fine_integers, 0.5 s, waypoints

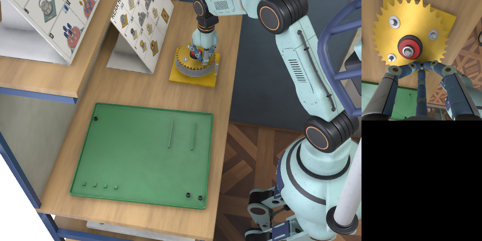R 392 -347 96, 0 0 -100, -97 23 0, 10, tips 0 -12 147, 11 7 147, -12 7 147. Base. Camera 290 795 1255, 9 -59 -81, -98 -17 1
39155,-34737,9578,-19468,24625,39,1041,0,-1243,14727,1144,672,14659,-1227,656,14742,0,0,0

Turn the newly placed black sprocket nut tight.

39090,-34701,10025,-27289,15532,15,1667,0,-1672,14625,1352,817,14642,-1423,781,14626,11,-52,3
